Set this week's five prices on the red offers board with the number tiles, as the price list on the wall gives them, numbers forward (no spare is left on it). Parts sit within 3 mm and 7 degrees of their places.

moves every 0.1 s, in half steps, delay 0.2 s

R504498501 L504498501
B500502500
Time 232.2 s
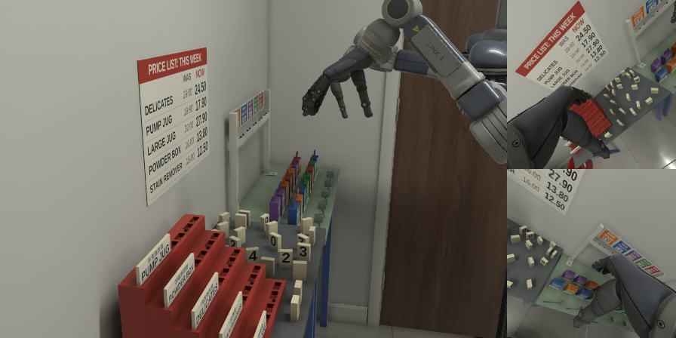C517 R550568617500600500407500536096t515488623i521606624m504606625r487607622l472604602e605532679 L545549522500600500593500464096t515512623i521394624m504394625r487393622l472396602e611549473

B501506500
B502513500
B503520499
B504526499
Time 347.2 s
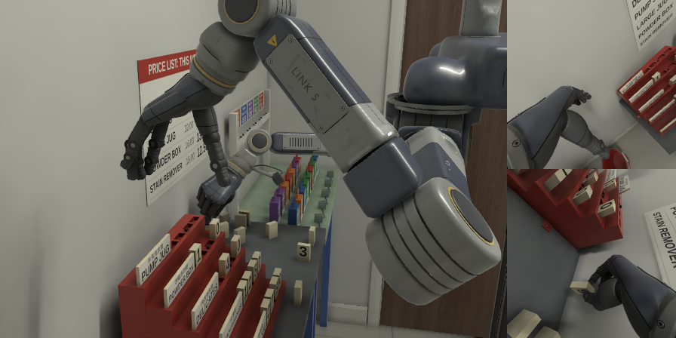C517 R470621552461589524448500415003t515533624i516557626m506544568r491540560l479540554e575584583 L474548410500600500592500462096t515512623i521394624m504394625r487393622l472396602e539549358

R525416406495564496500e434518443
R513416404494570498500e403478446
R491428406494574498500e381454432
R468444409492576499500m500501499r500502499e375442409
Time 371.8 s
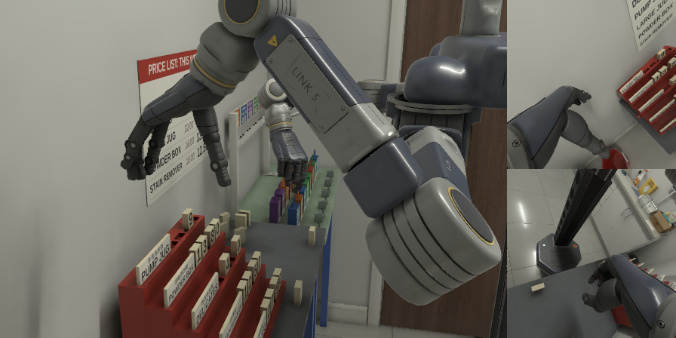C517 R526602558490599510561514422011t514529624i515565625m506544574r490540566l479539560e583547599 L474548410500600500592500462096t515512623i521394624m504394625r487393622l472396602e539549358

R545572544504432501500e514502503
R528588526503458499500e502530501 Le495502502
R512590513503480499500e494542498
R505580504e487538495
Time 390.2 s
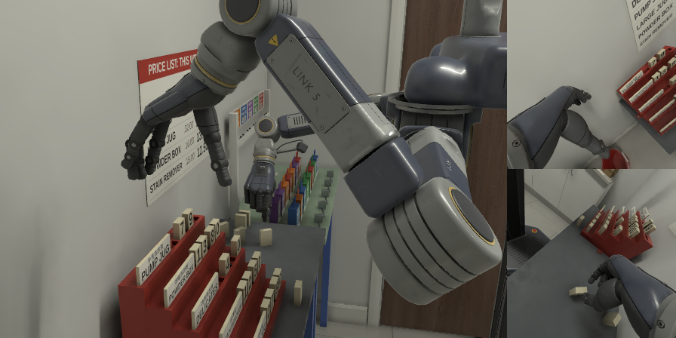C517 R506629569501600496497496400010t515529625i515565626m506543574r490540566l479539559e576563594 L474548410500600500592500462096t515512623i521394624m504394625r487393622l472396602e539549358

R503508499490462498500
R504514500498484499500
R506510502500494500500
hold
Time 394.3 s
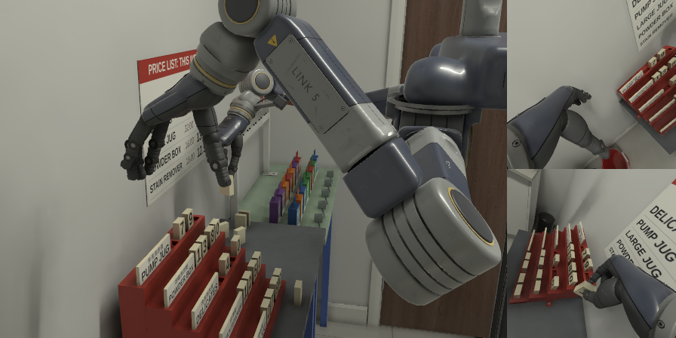C517 R478586521497599487423490437003t515534625i516558626m506545565r490542558l478541552e560555587 L474548410500600500592500462096t515512623i521394624m504394625r487393622l472396602e539549358

R443500401496572500500e407506404
R440500398496576500500e406486386
R446500405497570501500e416474378
R458504423499554502500e439482389
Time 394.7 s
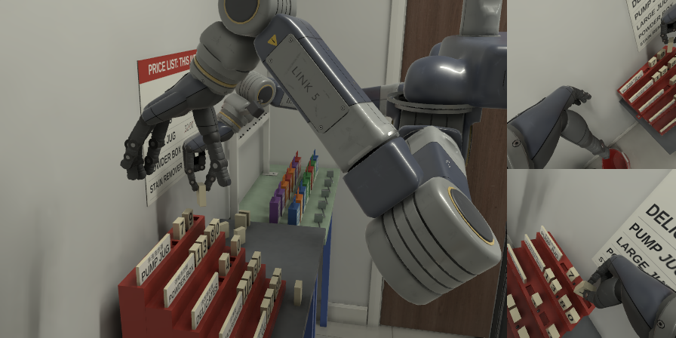C517 R466585499492599487402490486003t515534625i516558626m506545565r490542558l478541552e541553568 L474549410500600500592500462096t515512623i521394624m504394625r487393622l472396602e539549358

R472518448499536502500e463496416
R486540477500520500500e483510452
R498550495500508500500
R501544503
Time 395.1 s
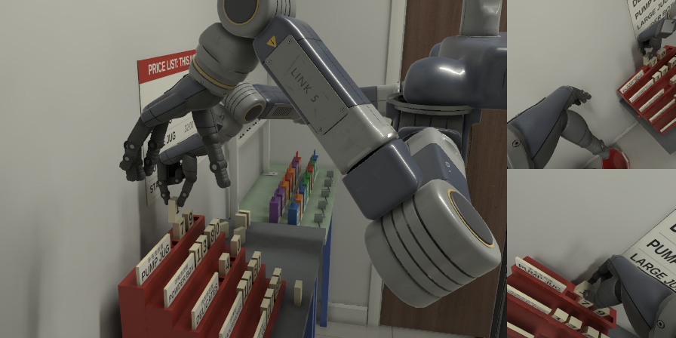C517 R457587484488599489402490519003t515534625i516558626m506545565r490542558l478541552e532551552 L474549410500600500592500462096t515512623i521394624m504394625r487393622l472396602e539549358

R502528501
hold
R504502500
hold
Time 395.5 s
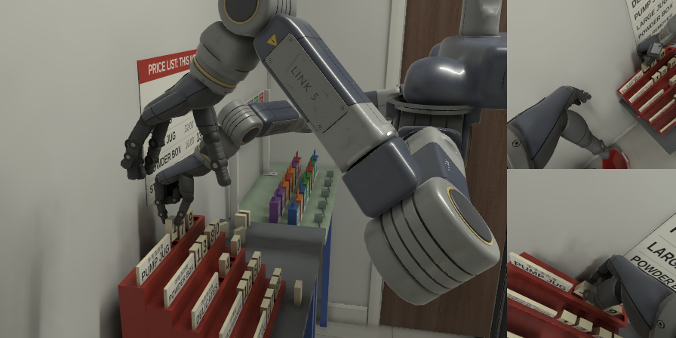C517 R456596484488599489403491523003t515534625i516558626m506545565r490542558l478541552e532556549 L474548410500600500592500461096t515512623i521394624m504394625r487393622l472396602e539549358

hold
hold
hold
R502498501500502500500
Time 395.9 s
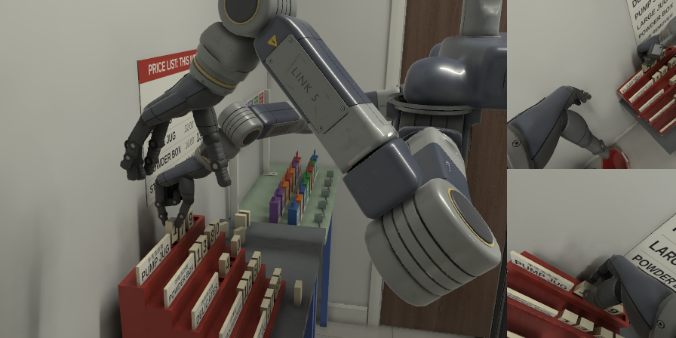C517 R457596484488599490403491523003t515534625i516558626m506545565r490542558l478541552e532556549 L474549410500600500592500462096t515512623i521394624m504394625r487393622l472396602e539549358

R503500499
R503502499499504497500
R504506500
R504506501
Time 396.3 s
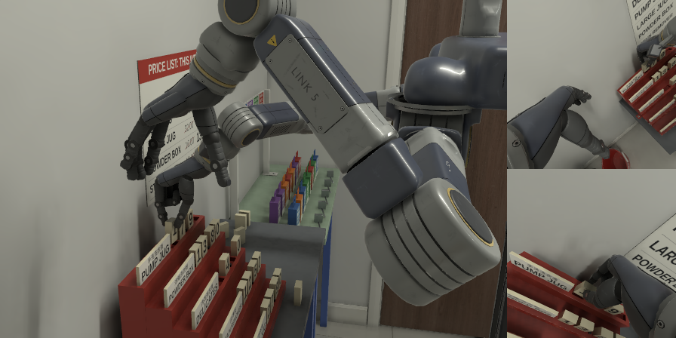C517 R457597483488599490403491524003t515534625i516558626m506545565r490542558l478541552e532556549 L474549410500600500592500462096t515512623i521394624m504394625r487393622l472396602e539549358

R504504506
R503502508502500501500
R502502501507500499500
R501504492514500497500
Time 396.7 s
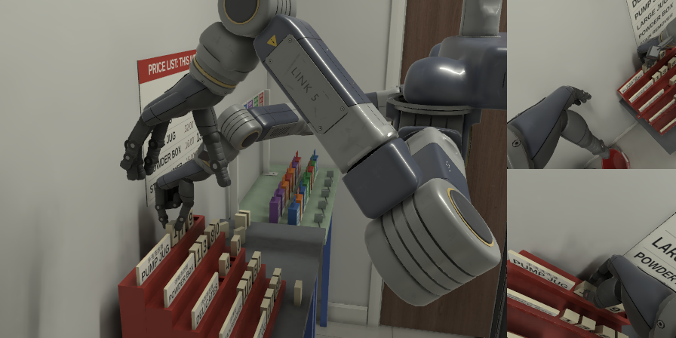C517 R457598484489599489404492525003t515534625i516558626m506545565r490542558l478541552e532556549 L474549410500600500592500462096t515512623i521394624m504394625r487393622l472396602e539549358

R500504489517500496500
R501506492513500499500
R503508497506500500500
hold
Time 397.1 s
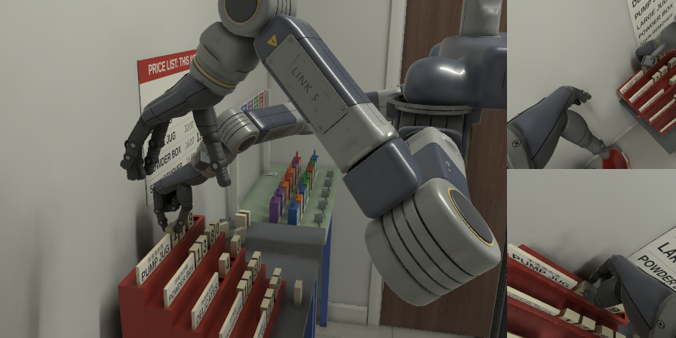C517 R456600482491600500403491524003t515534625i516558626m506545565r490542558l478541552e530555543 L474549410500600500592500462096t515512623i521394624m504394625r487393622l472396602e539549358

hold
R502498501500500500500
hold
hold
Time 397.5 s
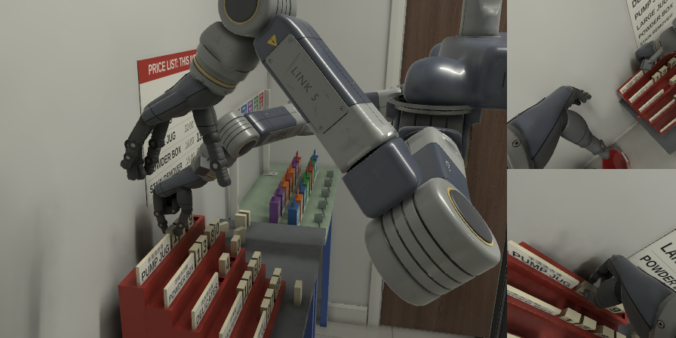C517 R456601483491600501403491524003t515534625i516558626m506545565r490542558l478541552e530555542 L474548410500600500592500461096t515512623i521394624m504394625r487393622l472396602e539549358

R504500501t502508498i501493498
R504502501t500503499i500497499
R504500501t500499500i500501500
Rt500498500i500502500
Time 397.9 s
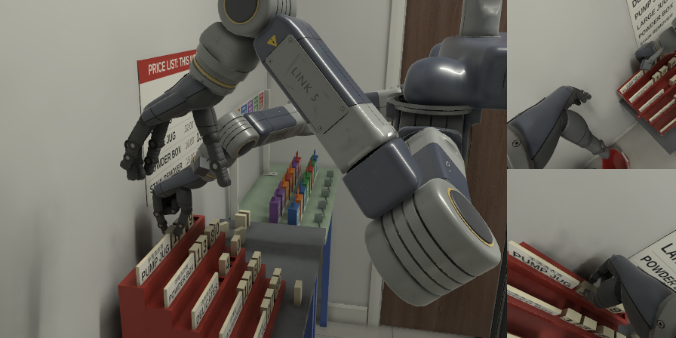C517 R456601482491600501403491524003t515534625i516559626m506545565r490542558l478541552e530555542 L474548410500600500592500462096t515512623i521394624m504394625r487393622l472396602e539549358

R502498501t500497500i500503500
R502494501t500496500i499504500
R504480501t500495499i499506499m500499503r500499503l500500502
R506470507t500497499i499504499m500499505r500499504l500500503e497478503
R512466524500502500500m500501505l500499503
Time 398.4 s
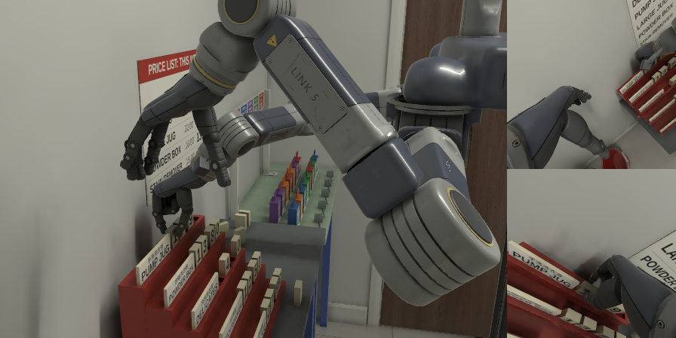C517 R456600482491600501403491524009t515530625i515563626m506545565r490542558l478541552e530554542 L474549410500600500592500462096t515512623i521394624m504394625r487393622l472396602e539549358

R520468547500506500500t500501500m500501504
R530480581499510497500t500501500i500499500m500501503r500500502l500500502
R539492606499514497500l500500502e532504582
R544498621499518497500m500500502r500500502e540502587
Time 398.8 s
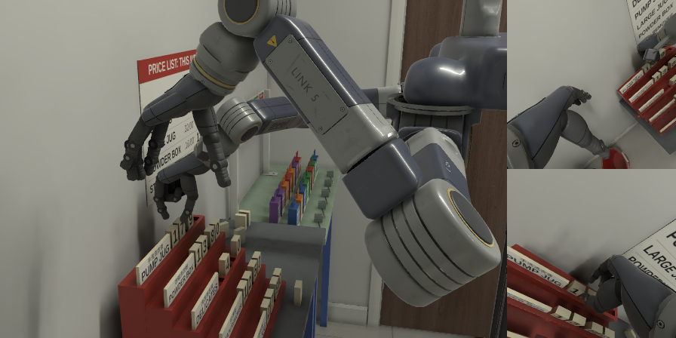C517 R459593490492600501404491527012t515528624i515566625m506545570r490541562l478540556e532552552 L474549410500600500592500462096t515512623i521394624m504394625r487393622l472396602e539549358

R546500626500520496500r500500502l500500502e549506587
R548500627498522495500r500500502l501500501e557510583
R549498625498524495500m500499501r500500502l501500501e562510577
R548500627498526495500e565508569
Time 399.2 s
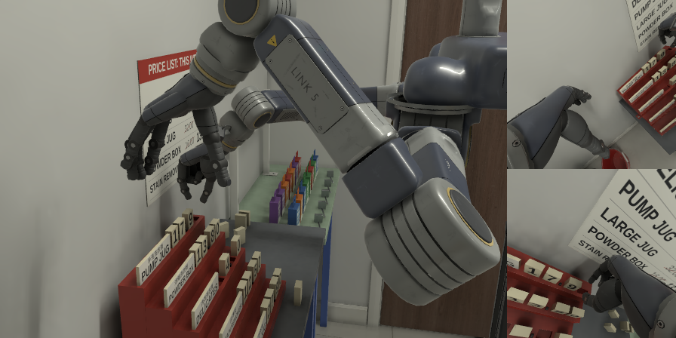C517 R467593513494600502408494539011t515529624i515565625m507545572r490541564l478540558e540553567 L474549410500600500592500461096t515512623i521394624m504394625r487393622l472396602e539549358

R548502627500524496500m500499501l500499501e569504564
R548508627500522496500m500500501e577510561
R546522626499520497500e579516551
R543550612499516497500e579528540
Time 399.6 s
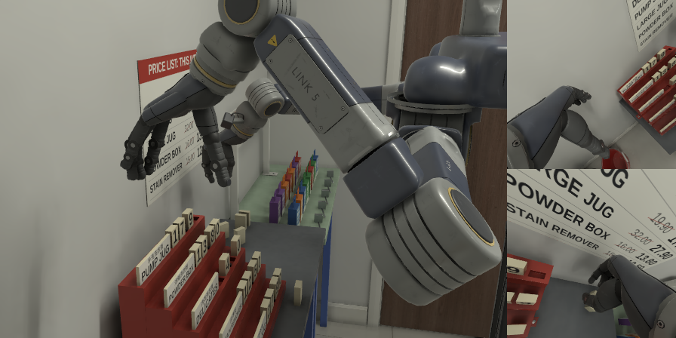C517 R477593541497600501417497555011t515529624i515565625m507544573r490541565l479540559e555554584 L474549410500600500592500462096t515512623i521394624m504394625r487393622l472396602e539549358

R535576594499512497500e569540526
R525592562e551544512
R514596534500504500500
R507596514
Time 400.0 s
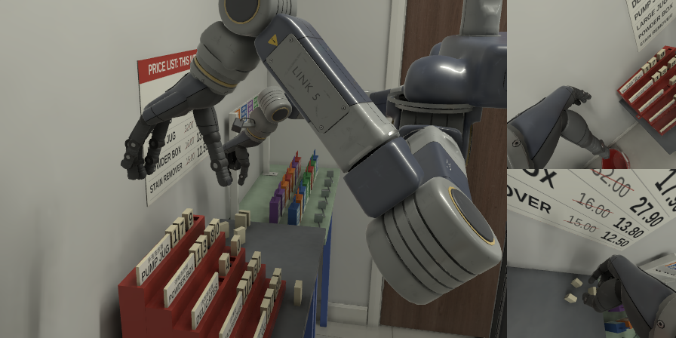C517 R486604566499600499424500565011t515529624i515565625m507544574r490541566l478539559e572561593 L474548410500600500592500461096t515512623i521394624m504394625r487393622l472396602e539549358

R503590503
R502568501e501528487
R503542499e499512493
R503520499
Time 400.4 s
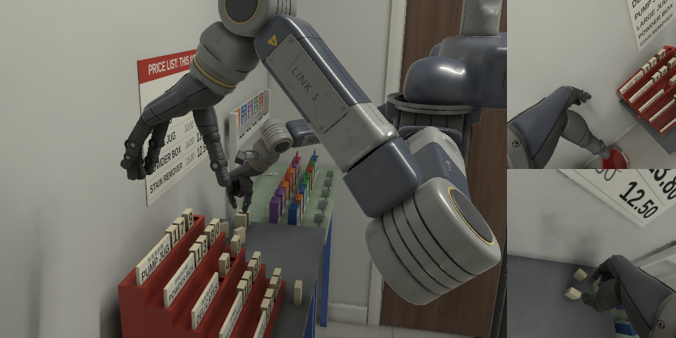C517 R488625571500600499425500566011t515529624i515565625m507544574r490541566l478539559e578572591 L474548410500600500592500462096t515512623i521394624m504394625r487393622l472396602e539549358

hold
hold
hold
hold
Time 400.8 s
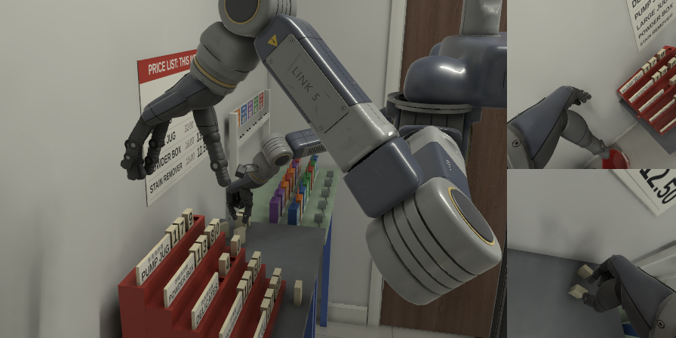C517 R488631571499600499425500567011t515529624i515565625m507544574r490541566l478539559e578573591 L474549410500600500592500462096t515512623i521394624m504394625r487393622l472396602e539549358

R503504499
R501512498
R501522498
R503528499
R503528499
R502522501t500504500i500496500
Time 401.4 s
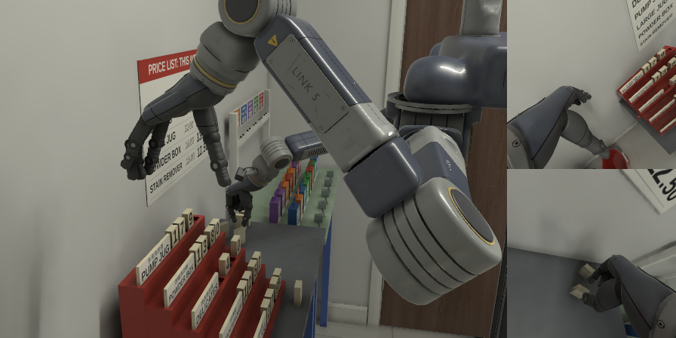C517 R487634570499600500425500567011t515529624i515565625m507544574r490541566l478539559e578575590 L474548410500600500592500462096t515512623i521394624m504394625r487393622l472396602e539549358

R502516501
R504510501t500504500i500495500
Rt500504500i500495500
Rt500504500i501495500
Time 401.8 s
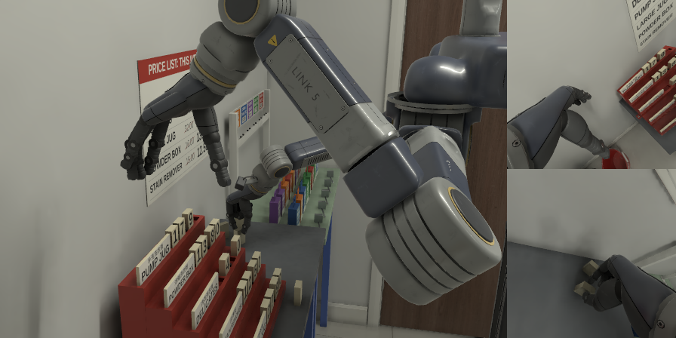C517 R487640570499600499425500567006t515532624i515562625m507544574r490541566l478539559e578578588 L474548410500600500592500462096t515512623i521394624m504394625r487393622l472396602e539549358

R502498501t500500499i500499500
R502494501500502500500t501504498i501495498m500500499r500500499l501500499
R503486499500512500500t501507498i501493497m500500497r500500497l501500497
R503478497500524500500e478494495
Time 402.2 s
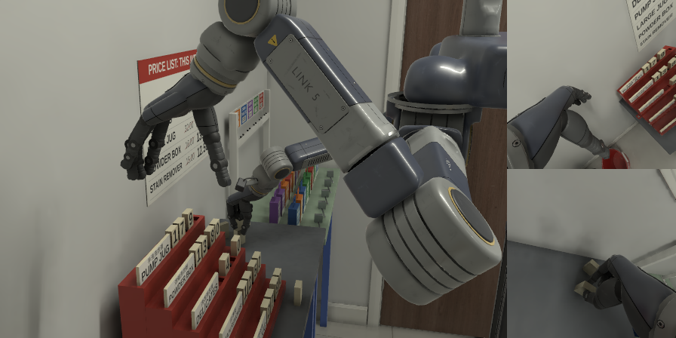C517 R488640570499600499426500567004t515533624i516560626m507544574r490541566l478539559e578578588 L474548410500600500592500462096t515512623i521394624m504394625r487393622l472396602e539549358

R507474494502546501500m500500497r500500497e461498484
R509474493502568501500m500500497r500500497l500500498e445508469
R510484491502580501500m500500497l500500498e436514455
R510494491502582501500m500500497r500500497l500501498e433514447
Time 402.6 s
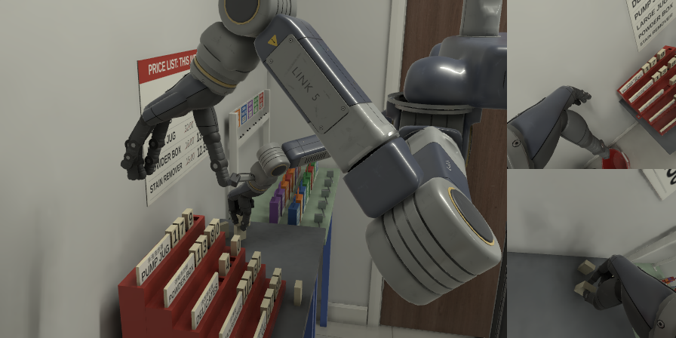C517 R488635570499600500446499584003t515534624i516559625m507544571r490541562l479539556e571578585 L474548410500600500592500462096t515512623i521394624m504394625r487393622l472396602e539549358

R508504490503568499500e446512452
R507510492503548499500m500500497r500501498l500501498e463510464
R505514498500526500500
R504518501500508500500
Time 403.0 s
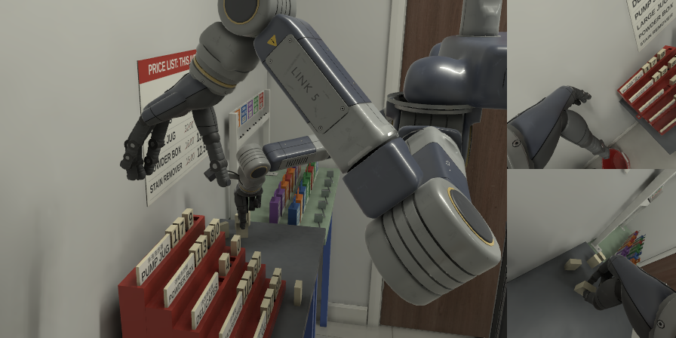C517 R490634568499600502493498600003t515534624i516559625m507544568r490541560l479540554e561580577 L474549410500600500592500462096t515512623i521394624m504394625r487393622l472396602e539549358

R504512501m500500498r499501499l500501499
hold
R502500501
hold
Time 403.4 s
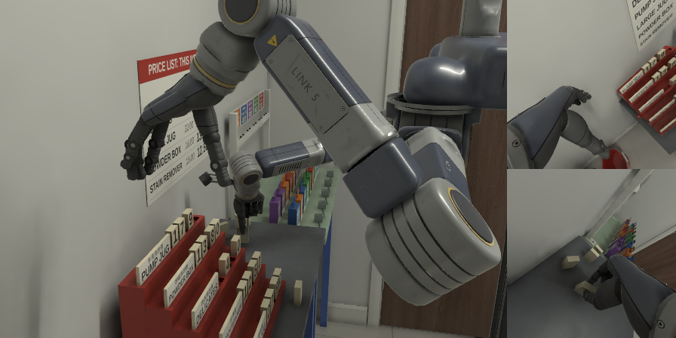C517 R490638568500600502505498600003t515534624i516559625m507544565r490542558l478541553e559582574 L474548410500600500592500462096t515512623i521394624m504394625r487393622l472396602e539549358

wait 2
R503502499497502501500
R503506499493502501500
R503508499494502500500
R502508501
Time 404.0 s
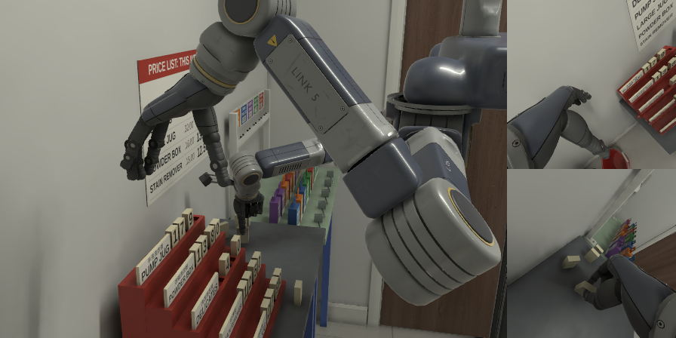C517 R490638567499600502505498600003t515534624i516559625m507544564r490542558l478541552e559582574 L474549410500600500592500462096t515512623i521394624m504394625r487393622l472396602e539549358

R502506501
R502502501499500502500
R502500501
hold
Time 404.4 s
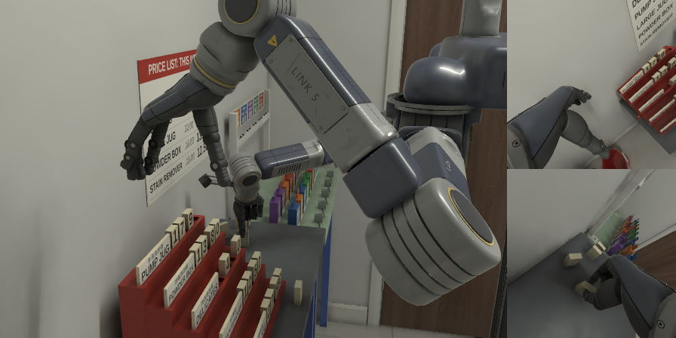C517 R490640567500600499506501600003t515534624i516559625m507544564r490542558l478541552e560583573 L474549410500600500592500462096t515512623i521394624m504394625r487393622l472396602e539549358

hold
Rt500503499i500497499
Rt501500500i500499500
Rt500498500i500501500
Rt500497500i500503500
Rt500497500i500504500
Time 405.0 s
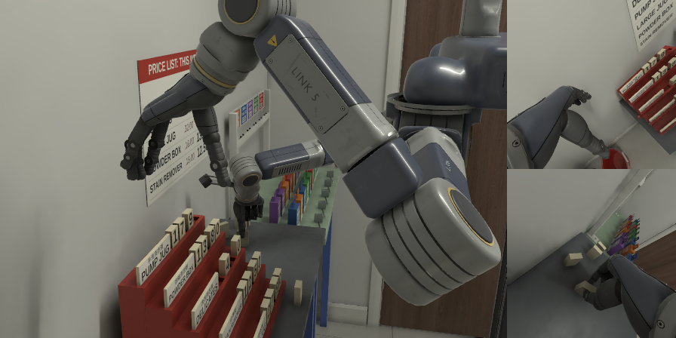C517 R490640567499600499506501600004t515533624i516559625m507544564r490542558l478541552e560583573 L474549410500600500592500462096t515512623i521394624m504394625r487393622l472396602e539549358

hold
Rm500500502r500500502l501498502
Rt500499500i500501500m500497504r500500504l500499504
R502492501m499499507r500499503
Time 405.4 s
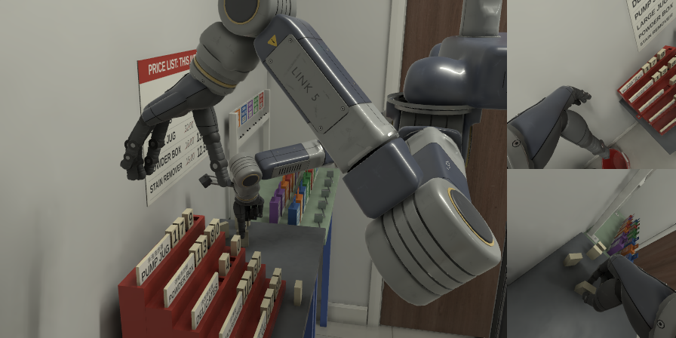C517 R490640567499600499506501600009t515530624i516563625m507544564r490542558l478541552e560583573 L474549410500600500592500462096t515512623i521394624m504394625r487393622l472396602e539549358

R502478501500498500500i500501500m499501505r500500502l500500503
R502458501501486498500m500500504r500500502
R504438501501466496500i499501500m500500502r500500502l500500502e511468532
R504438501503440497500m500500502r500500502e528462548
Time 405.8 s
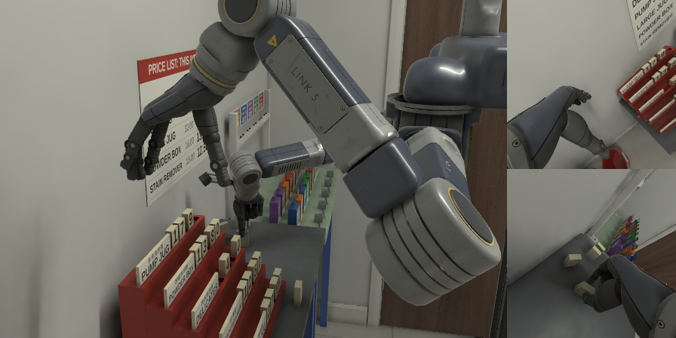C517 R490638567499600499506501600010t515529624i516564625m506543570r490541561l478540556e560583574 L474549410500600500592500462096t515512623i521394624m504394625r487393622l472396602e539549358

R502458501504416495500m500500502r500500502e547468554
R504478500507402494500m500501502l501500501e562472555
R504492500508398497500e572472553
R504498500509396499500r500499501e578470548
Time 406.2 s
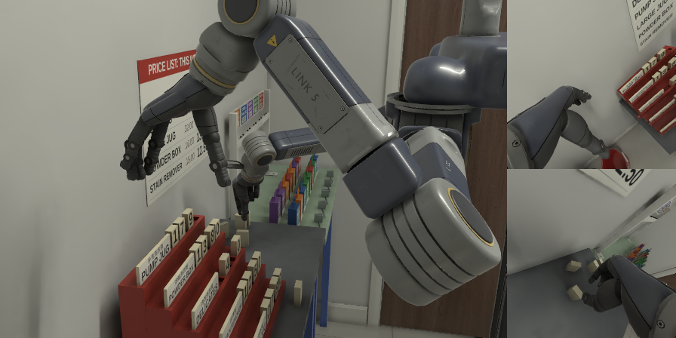C517 R490626567502600502463499593010t515529624i515565625m506543573r490541564l478540558e566576583 L474549410500600500592500461096t515512623i521394624m504394625r487393622l472396602e539549358

R504500500509396499500l500499501
R504500500508400501500r500499501e568458536
R504500500507408505500
R504500501505416504500l501500500e533436524
